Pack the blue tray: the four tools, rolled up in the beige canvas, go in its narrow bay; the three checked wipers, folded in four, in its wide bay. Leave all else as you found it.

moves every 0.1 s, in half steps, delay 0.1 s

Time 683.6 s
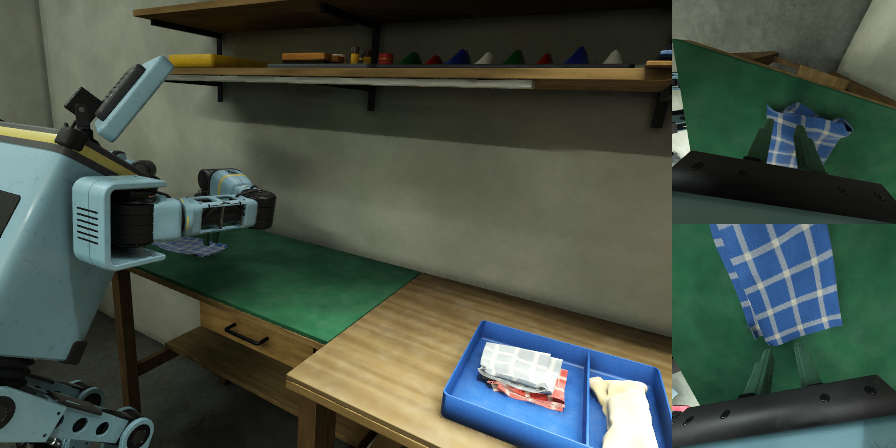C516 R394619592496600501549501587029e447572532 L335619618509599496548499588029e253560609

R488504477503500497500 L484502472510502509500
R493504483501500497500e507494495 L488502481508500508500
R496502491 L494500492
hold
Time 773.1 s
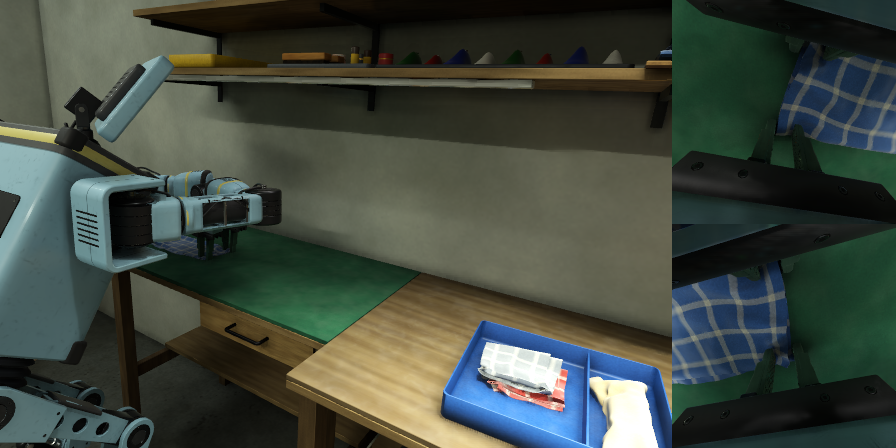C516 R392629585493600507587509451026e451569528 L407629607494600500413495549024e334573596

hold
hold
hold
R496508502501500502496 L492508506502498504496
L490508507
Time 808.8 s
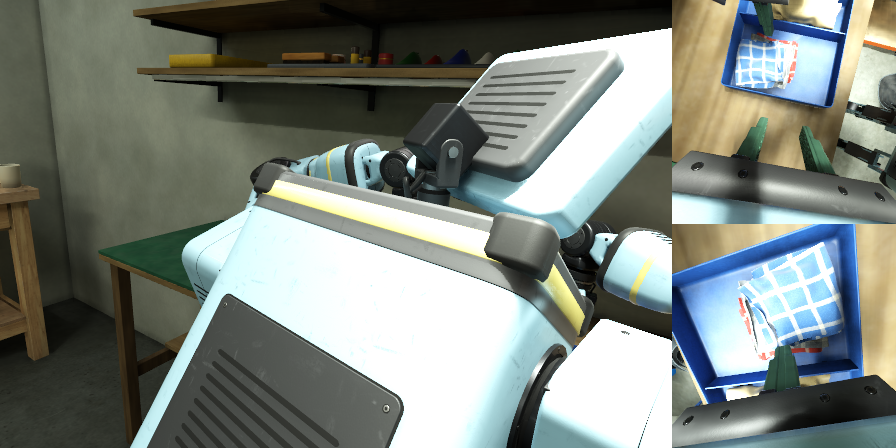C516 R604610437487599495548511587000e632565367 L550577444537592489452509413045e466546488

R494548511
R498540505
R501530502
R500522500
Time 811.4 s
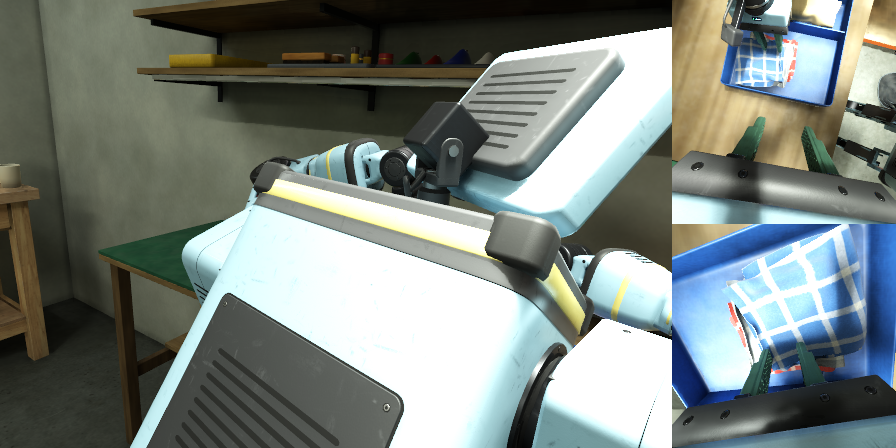C516 R601617436489599492548512587038e632567366 L549577444536593489452508413051e464546488

R518440471504500505500 L474492506
R525450457508500508507 L473492507499500503505
R532452452509500507500 L470492506
R531454450508500508506 L471494508498500501505
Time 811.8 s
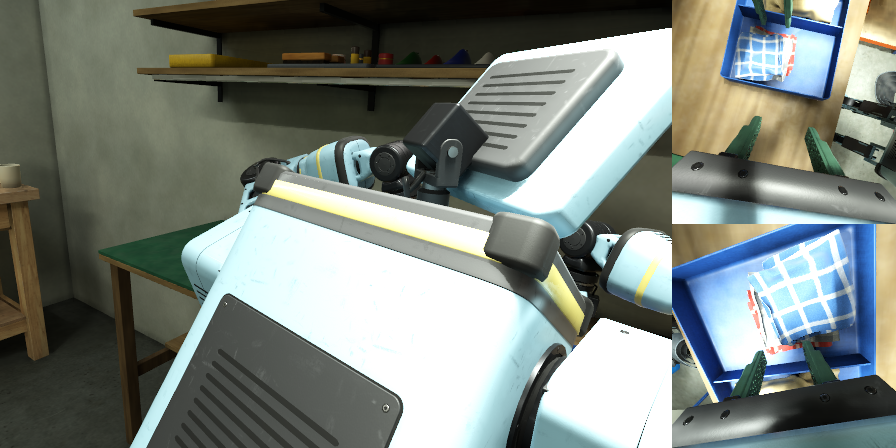C516 R605604428486599497548510587052e638563356 L543575445535593488452507413061e458547488

R529454451508500508500e526486437 L471494508496500502500
R529454451508500508507e522482434 L471494508496500502505
R531452450508500508500 L471492508496500502500
R531454450508502508507 L473492507497500503505
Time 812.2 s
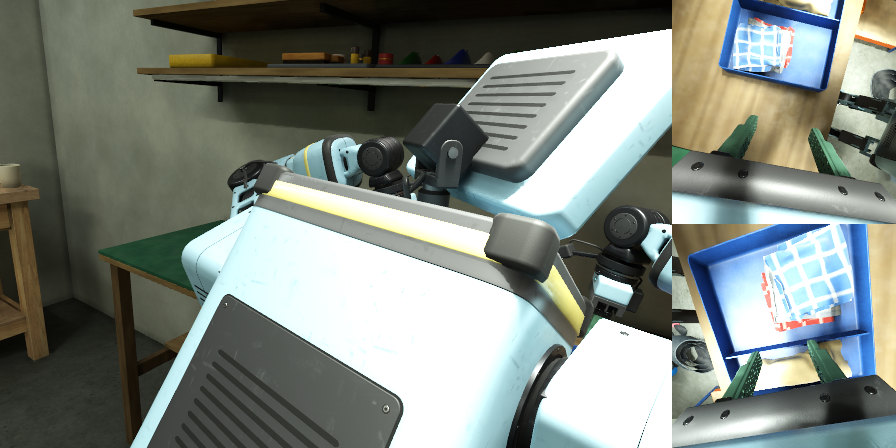C516 R612594417480598503547507588065e643560341 L536574447535593486452505413071e451548486

R532456452508502508500 L471494508
R532454452508500509507 L471492508498500501505
R529454451508500509500 L470492506
R529454451508500508506 L473492507498500501504
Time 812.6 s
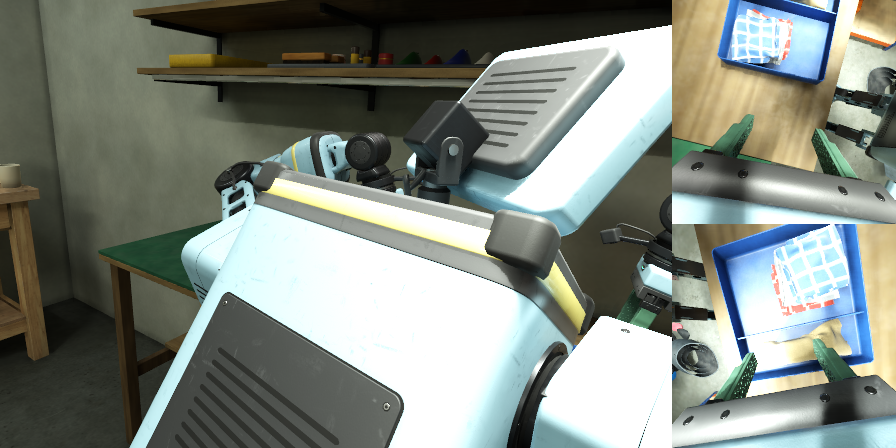C516 R619584406474596510548504588079e645559328 L530572449534593484451503413081e445550485

R529456455507500506500 L473494507497500503500
R527460460507502506503 L475494508497500503503
R524466464505500507500 L479494507
R520472470504500505500 L483496505
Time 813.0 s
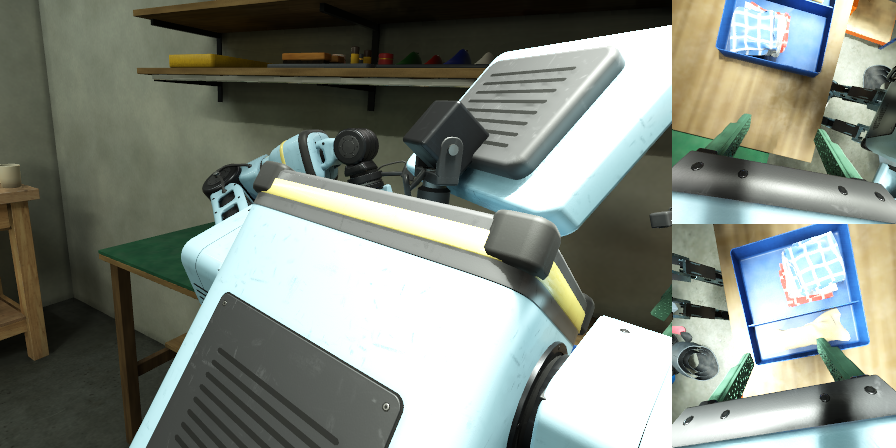C516 R625574396470594516548501588088e646558318 L524571450532593482451500413088e440551483

R514478477503500503500 L486498504498500501500
R509486485e499492481 L492498501e494502496
R506492493501500502500 L496498502e492498497
R501496497501500502503 L498498501500500500503
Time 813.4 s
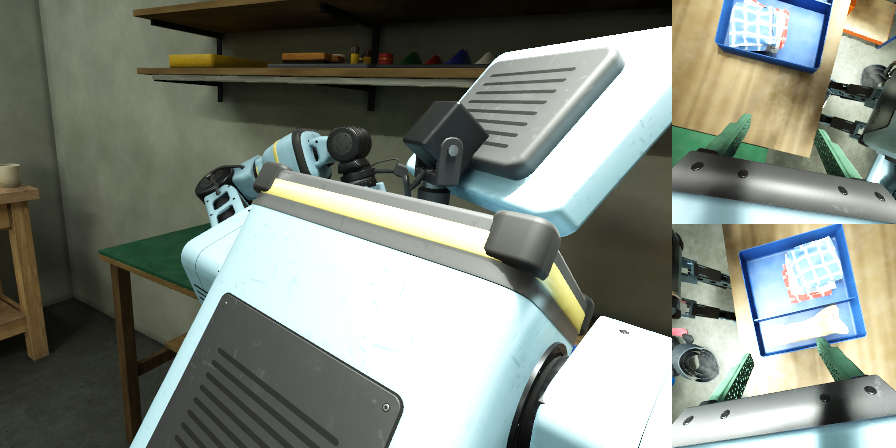C516 R628570392468593518548500588088e645556314 L521570451532593482451500413088e437552482

hold
hold
hold
hold
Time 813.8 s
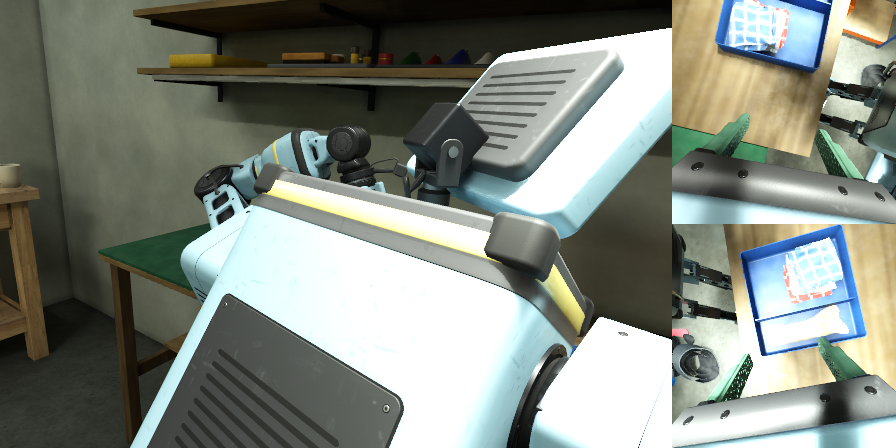C516 R628570392467593518548500588091e645556314 L521570451532593482451500413091e437552482

hold
hold
hold
hold
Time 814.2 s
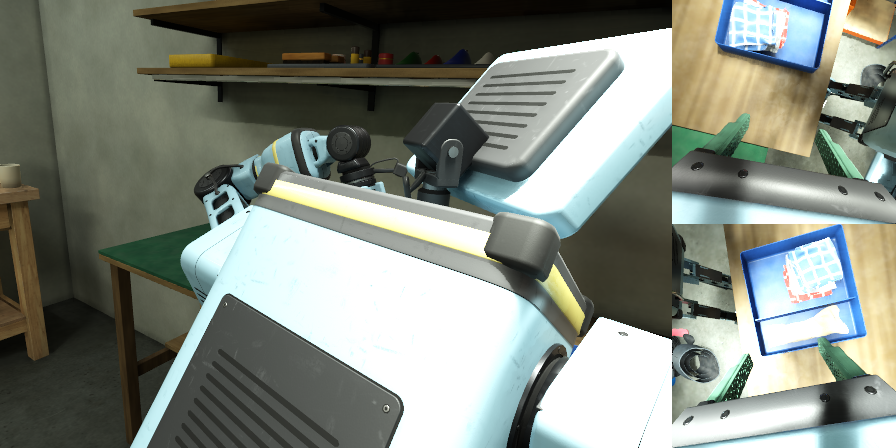C516 R628570392467593518548500588091e645556314 L521570451532593482451500413091e437552482

hold
hold
hold
hold
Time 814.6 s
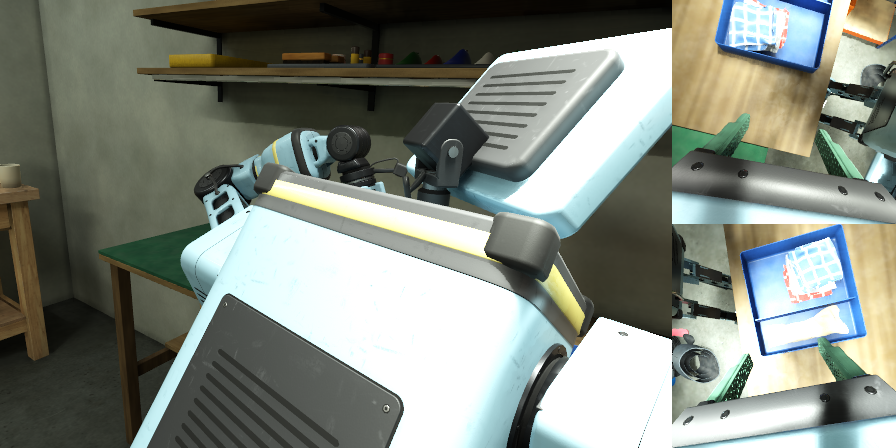C516 R628570392467593518548500588091e645556314 L521570451532593482451500413091e437552482

done
